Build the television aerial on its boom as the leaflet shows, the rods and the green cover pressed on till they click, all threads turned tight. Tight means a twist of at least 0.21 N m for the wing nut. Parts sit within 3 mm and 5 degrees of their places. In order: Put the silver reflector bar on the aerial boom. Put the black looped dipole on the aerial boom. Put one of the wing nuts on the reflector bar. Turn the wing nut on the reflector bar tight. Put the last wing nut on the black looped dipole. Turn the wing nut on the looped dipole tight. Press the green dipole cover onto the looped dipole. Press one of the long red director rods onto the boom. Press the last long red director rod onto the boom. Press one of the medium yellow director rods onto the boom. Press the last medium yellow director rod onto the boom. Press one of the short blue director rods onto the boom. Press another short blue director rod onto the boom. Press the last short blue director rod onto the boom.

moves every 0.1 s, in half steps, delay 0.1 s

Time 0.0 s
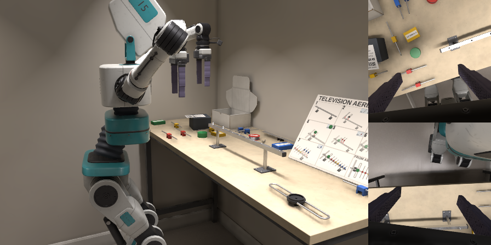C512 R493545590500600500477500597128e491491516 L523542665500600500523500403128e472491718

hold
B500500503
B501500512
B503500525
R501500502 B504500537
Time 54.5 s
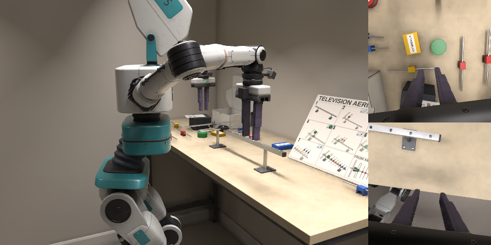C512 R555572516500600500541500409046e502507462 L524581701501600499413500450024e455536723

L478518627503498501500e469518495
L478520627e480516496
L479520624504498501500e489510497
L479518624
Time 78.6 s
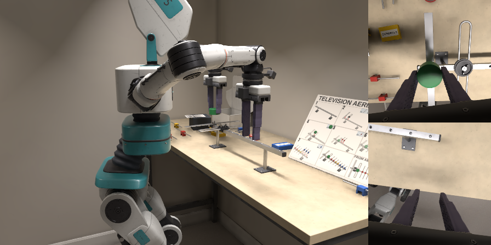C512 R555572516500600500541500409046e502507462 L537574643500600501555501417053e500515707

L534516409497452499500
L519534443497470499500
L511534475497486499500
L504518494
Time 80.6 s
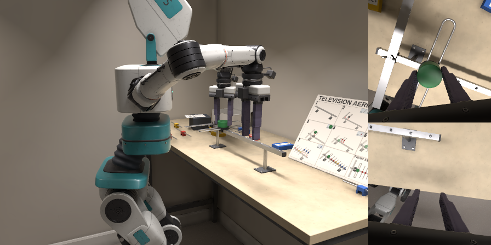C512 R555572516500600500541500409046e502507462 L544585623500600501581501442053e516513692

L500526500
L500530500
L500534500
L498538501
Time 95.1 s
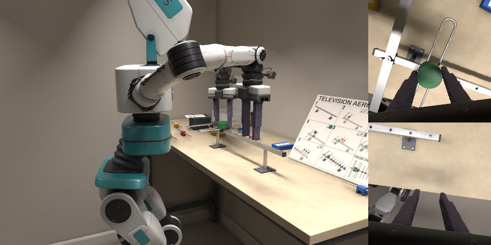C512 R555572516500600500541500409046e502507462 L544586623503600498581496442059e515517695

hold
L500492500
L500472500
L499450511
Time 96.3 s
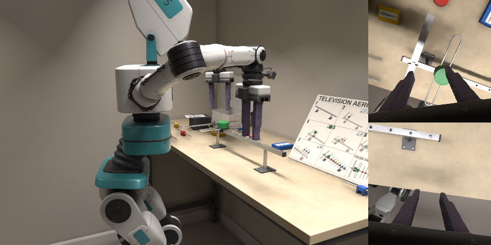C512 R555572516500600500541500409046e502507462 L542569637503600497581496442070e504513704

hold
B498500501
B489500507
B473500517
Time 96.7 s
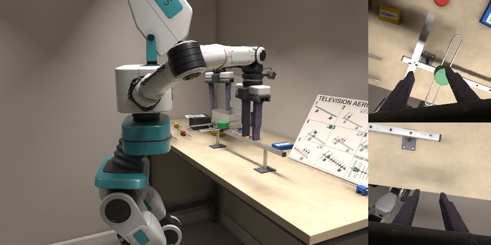C512 R555572516499600500541500409046e502507462 L541569637503600497581496442070e504513704

L496498501 B458499526
R494498502 B449498531
B448498532
L500500500 B453499529
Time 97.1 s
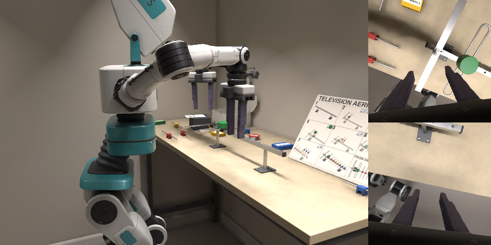C512 R541572523500600500548500412046e495507465 L518569642503600498586496449070e480513706

R502500499 B464500523
B479500513
R504502499 L506502498
hold
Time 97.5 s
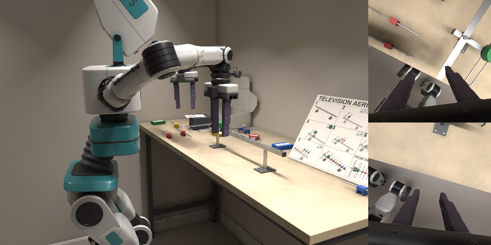C512 R530572527500600500553500415046e487507467 L500569645504600498588495454070e455513706

hold
hold
hold
hold
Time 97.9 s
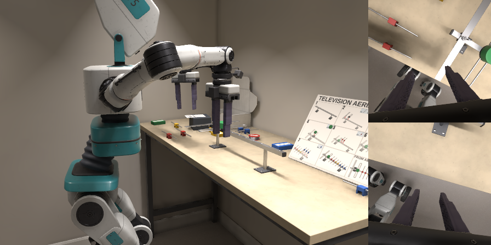C512 R531572526500600500553500415046e487507466 L502569644503600498588496453070e456513706

hold
L488512514500488500468
L475528533501474502500
L460544557499458503500
L446556574499444503500
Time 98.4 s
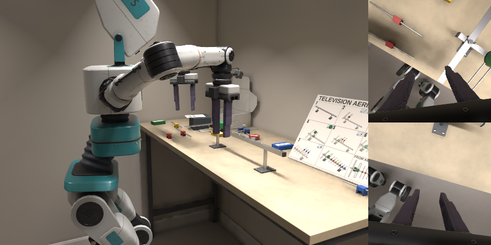C512 R531572526500600500553500415046e487507466 L499572648503600498592496462070e452515708

L440564580501438504500
L439566579501438504500
L441566578501440504500
L446566574501444504500
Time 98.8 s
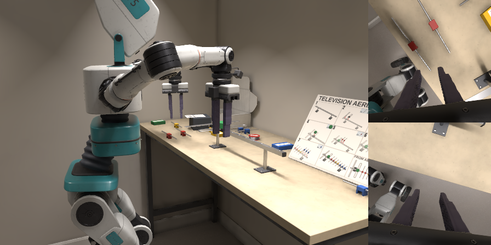C512 R531572526500600500553500415046e487507466 L487586664502600499600498506038e432526717

L459558555501458504500
L475546533503474501500
L488524516503488501500
hold
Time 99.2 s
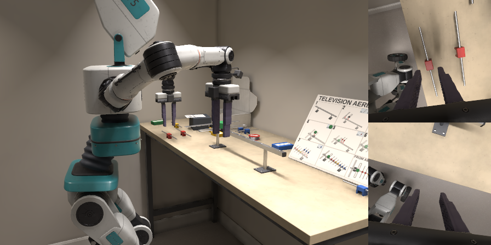C512 R531572527500600500553500415046e487507466 L478598677500600500593500537038e416533719

L500500500
L502500499500500500500
L500502500
L502510499500496500500
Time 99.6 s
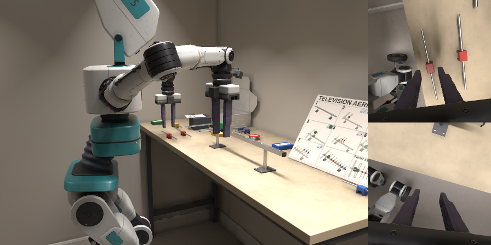C512 R531572526500600500553500415046e487507466 L478599677500600500592500539038e415534719

L501522497500494500500
L502538499500494500500
L502546499
L500540500
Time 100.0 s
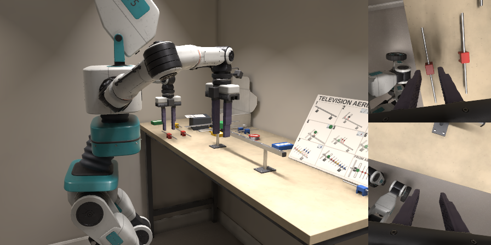C512 R531572526500600500553500415046e487507466 L478604677500600500591500542038e416534719

L500528500
L500516500
hold
hold
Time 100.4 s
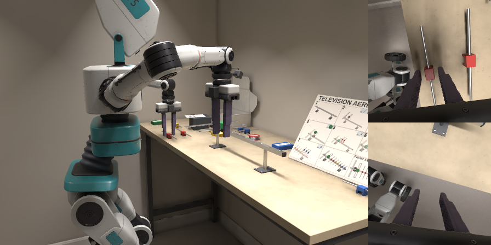C512 R531572526500600500553500415046e487507466 L478611677500600500591500542038e416535719

hold
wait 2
L503498501
hold
hold
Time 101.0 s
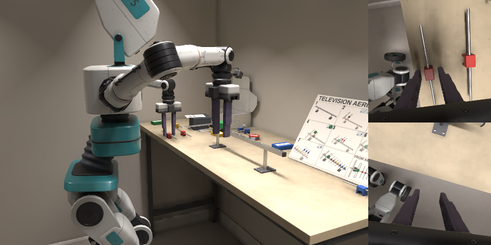C512 R531572526500600500553500415046e487507466 L478610677500600500591500542038e416535719

hold
L500500500500500500462
hold
hold
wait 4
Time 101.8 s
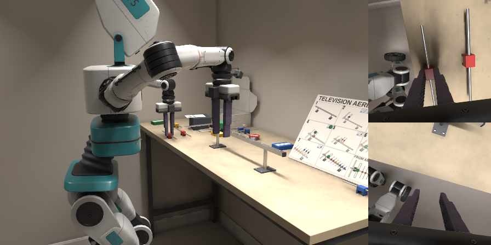C512 R531572526500600500553500415046e487507466 L478610677500600500591500542019e416535719

hold
L499490498
L501470497
L507444489500506500500
L513422477500518500500e528474497
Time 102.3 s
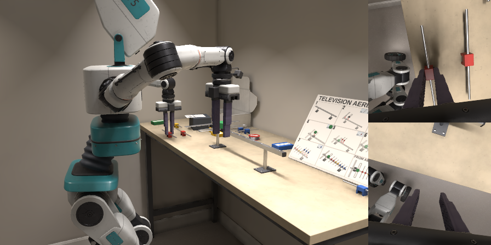C512 R531572526500600500553500415046e487507466 L478607677500600500591500542019e416535719

L524414458500530500500
L536420442500542500500
L543430431501550502500
L544434429501554502500
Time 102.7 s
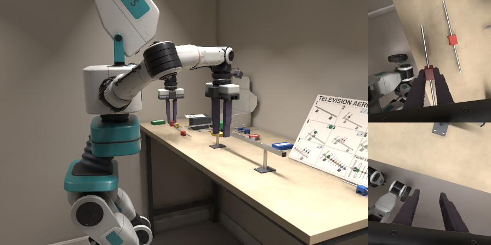C512 R531572526500600500553500415046e487507466 L483590668501600500598499522019e427528718

L546434428500554500500
L544434429497552499500
L539444437497546499500e565458462
L529458453500534500500e548466468
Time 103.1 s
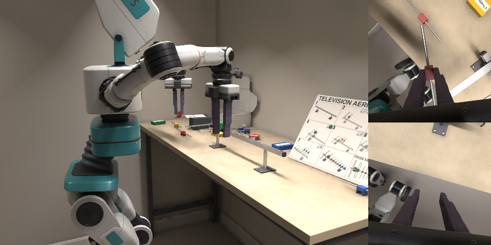C512 R531572526500600500553500415046e487507466 L493575653500600500598500482019e447518711

L518474471499520498500e527480479
L509490489497508499500
hold
L500500500500500500500
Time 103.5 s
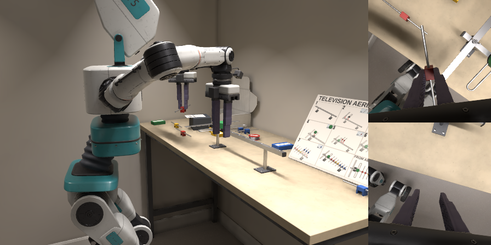C512 R531573526500600500553500415046e487507466 L498569646500600500594500465019e454513706

hold
L500500500
B505500497
B517500490
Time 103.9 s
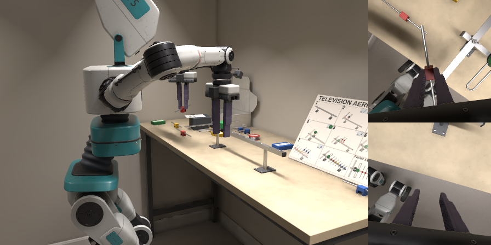C512 R531572526500600500553500415046e487507466 L498569646500600500594500465019e454513706

B532499480
B545499472
B551499467
B550499468
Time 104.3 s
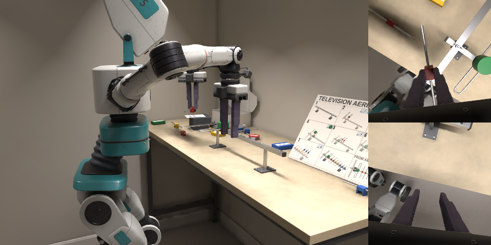C512 R540572523500600500549500413046e493507465 L513569644501600500592499460019e473513706

R497500499 B542499473
B528499482
R498498501 B512499492
hold
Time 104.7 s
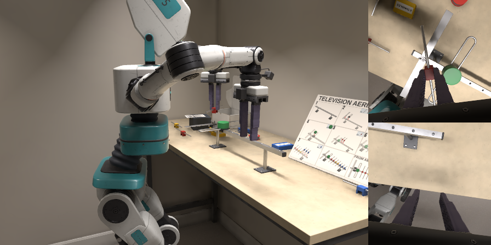C512 R554573516499600500541500409046e501507462 L537569639500600500588500452019e501513704

hold
hold
hold
hold
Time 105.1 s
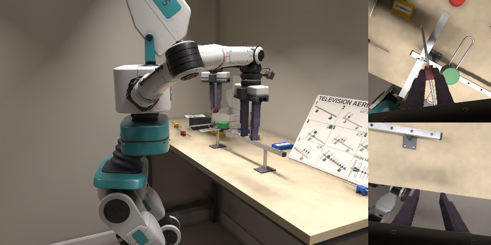C512 R554572516500600500541500409046e501507462 L536569638500600500588500452019e502513704

hold
L509502482500510500500
L519502460500522500500
L530504436500536500500
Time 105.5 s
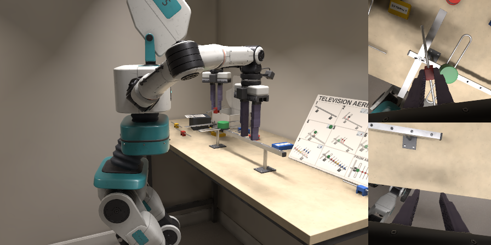C512 R554572516500600500541500409046e501507462 L538569636500600500585500448019e503513703

L538506416500546500500
L542510409500550500500
L542516409499550498500
L539536418499546498500e549510430
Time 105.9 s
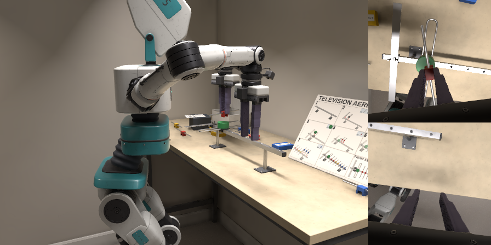C512 R554572515500600500541500409046e501507462 L546571618499600501563501422019e517512689

L532554431499538498500e540518441
L521554455497524499500
L510546480497512499500
L504526494
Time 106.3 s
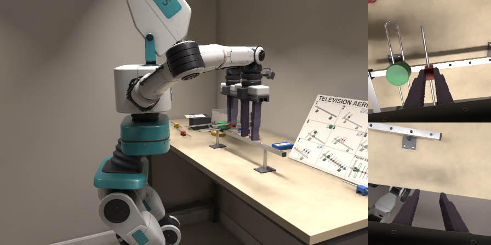C512 R554572515500600500541500409046e501507462 L552581605499600500542500409019e526515676

hold
L500500500
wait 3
L498500501
hold
L498500501
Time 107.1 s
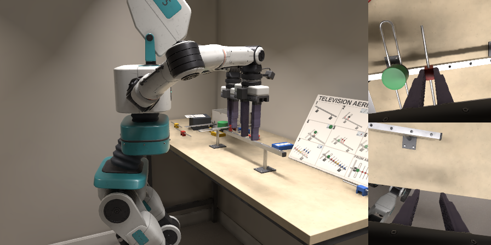C512 R554572516500600500541500409046e501507462 L552584605500600500541500409019e526517676

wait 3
L500504500
L502508499502502499500
L502510499
L502510499
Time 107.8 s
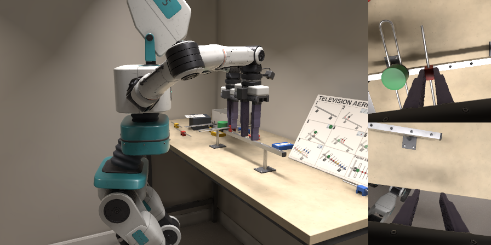C512 R554572516500600500541500409046e501507462 L552584605500600500541500409019e526518676

L500512500
L500512500
L500512500
L500510500
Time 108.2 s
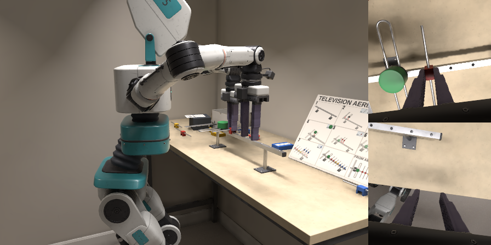C512 R554572516500600500541500409046e501507462 L552587605500600501541501409019e527519675

L500512500
L500512500
L500516500
L500522500
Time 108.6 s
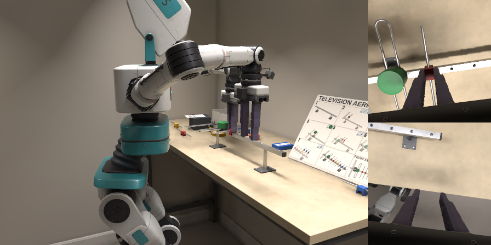C512 R554572516500600500541500409046e501507462 L552588605501600501541500409019e527519676

L500526500
L502500499500500500500
L500500500
hold
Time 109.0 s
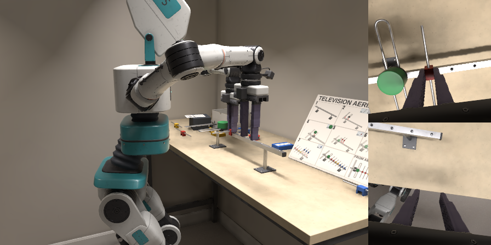C512 R554573516500600500541500409046e501507462 L552588605500600500541500409019e527520676

hold
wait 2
L499500498502500499519
hold
hold
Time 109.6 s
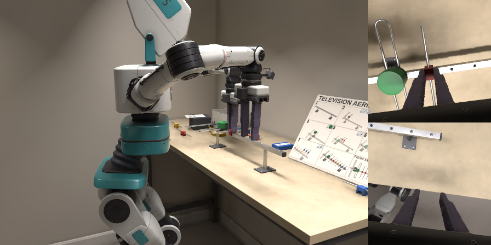C512 R554572516500600500541500409046e501507462 L552588605500600500541500409019e527520676

hold
hold
hold
hold
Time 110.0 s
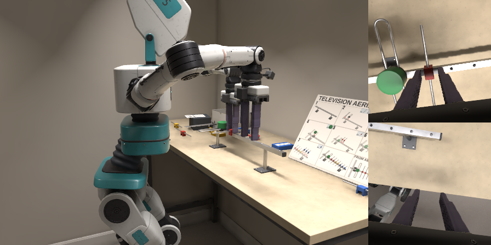C512 R554572516500600500541500409046e501507462 L552588605500600501541501409038e527520675

L500486500
L499464503500498500500
L486446521501488502500
L468438550499474503500
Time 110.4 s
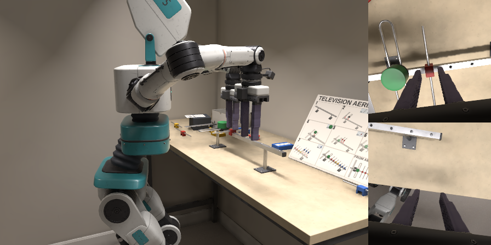C512 R554572515500600500541500409046e501507462 L551583606500600501542501409038e527518675

L451452577499462503500
L440478593501452502500e437488590
L435496599501448502500e426496591
L433500599501448504500
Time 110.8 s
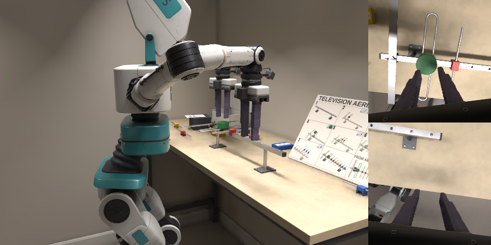C512 R554572516500600500541500409046e501507462 L541575623500600500568500426038e517514690

L431504600501448504500
L432508602501446504500
L432514602501446504500
L433520599501448504500
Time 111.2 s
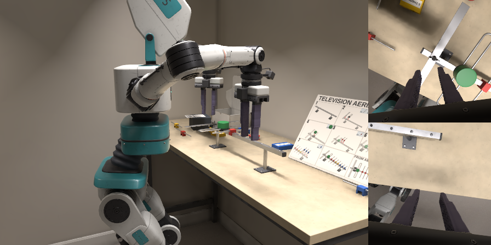C512 R554572516500600500541500409046e501507462 L526576644498600499591501459038e497518709

L435530599502450506500
L437540596502450506500
L438546596501450504500
L438548596503452503500
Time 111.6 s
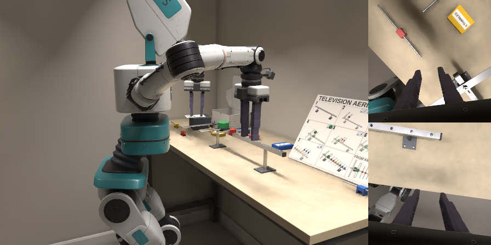C512 R554572516500600500541500409046e501507462 L512583665497600498600503495038e470529721

L438550594504452505500
L439552591504452505500e374554480
L451550575503460503500e397546474
L466546551503474501500
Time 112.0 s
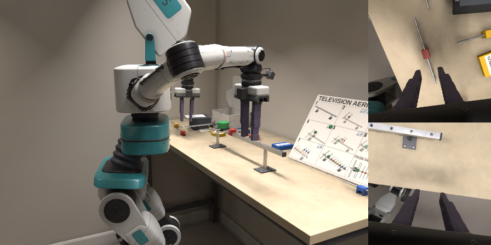C512 R554572516500600500541500409046e501507462 L500594685495600497595506531038e440541720

L480532530503486501500
hold
hold
hold
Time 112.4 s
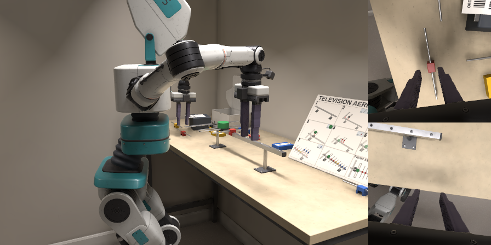C512 R554572516500600500541500409046e501506462 L496599690495600497592506539038e430545717

hold
hold
L502500499
hold
hold
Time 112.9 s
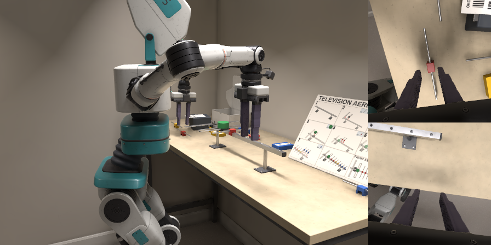C512 R554572516500600500541500409046e501506462 L496599690495600498592506539038e430545717

L500502500
L501512502
L501524502
L501538502
L501544502500498500500
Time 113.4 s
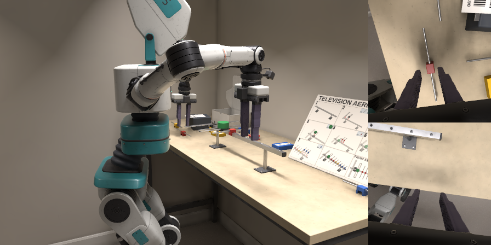C512 R554572516500600500541500409046e501506462 L496602690495600498592506539038e430545717

L500540500
L500530500
L500516500
L500504500
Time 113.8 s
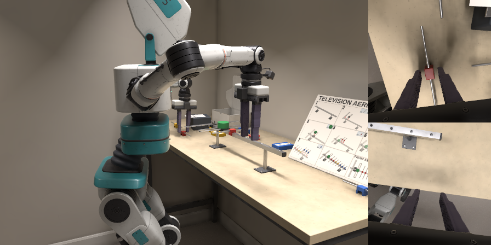C512 R554572516500600500541500409046e501506462 L496610690494600498591506540038e429544717

hold
hold
L500500500500500500462
hold
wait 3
